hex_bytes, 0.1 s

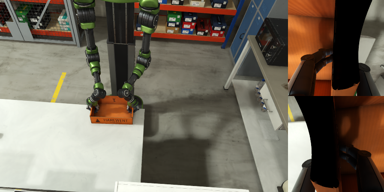R -346 1532 1072, -2 100 -4, 100 2 -1, 5, tips 0 -9 143, 12 13 145, -12 13 146. L -12 1532 1079, 3 100 -4, 100 -3 -3, 6, tips 0 10 143, 12 -13 145, -12 -12 145. Base. Camera 2354, 4 77 63, 100 -5 0

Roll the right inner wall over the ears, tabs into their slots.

7AC7F87EA80A80681FFFF8008008008008008008008008007817F87F9800800800FFF800800800800800800800800800800800800
